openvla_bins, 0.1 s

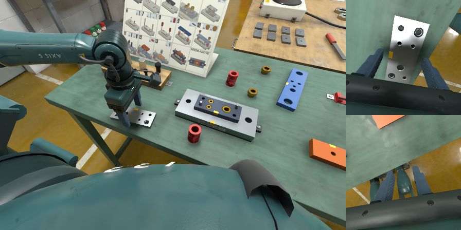R 357 104 251, 0 61 79, 79 48 -38, 36. L -127 -9 491, 0 61 79, -28 76 -59, 76. Base. Head 24 52. Camera 408, 0 -61 -79

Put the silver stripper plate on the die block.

128 128 128 128 128 128 83 128 130 130 128 128 128 176 128 128 128 128 128
